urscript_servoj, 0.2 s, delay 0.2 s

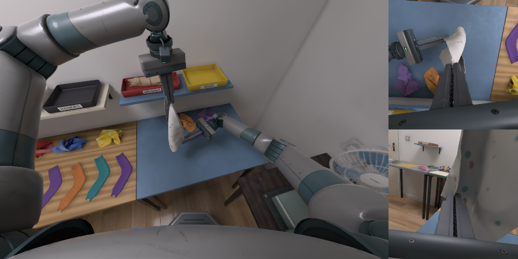R joints 47 20 -67 65 141 -81 -102, 509 57 232, -53 84 -3, 84 54 0, 2. L joints 99 28 -80 110 103 -101 -71, 533 93 483, -1 0 -100, -44 90 1, 3. Torso joints 869. Base. Head 0 52. Camera 132 0 807, 62 0 -79, 0 -100 0
servoj([0.8177, 0.3442, -1.1655, 1.1393, 2.4585, -1.4135, -1.7722]) # right
rq_move(251) # right
servoj([1.7321, 0.4962, -1.3924, 1.9112, 1.7938, -1.7645, -1.2321]) # left
rq_move(249) # left
set_torso([0.869])
set_base([0.000, 0.000, 0.0000])
set_head([-0.0014, 0.9018])

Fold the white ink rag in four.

servoj([0.8057, 0.4133, -1.1674, 1.2695, 2.4248, -1.2972, -1.7060]) # right
rq_move(255) # right
servoj([1.7326, 0.5087, -1.3914, 1.9484, 1.7932, -1.7584, -1.1913]) # left
rq_move(244) # left
set_base([0.000, 0.000, 0.0002])
set_head([-0.0014, 0.9007])
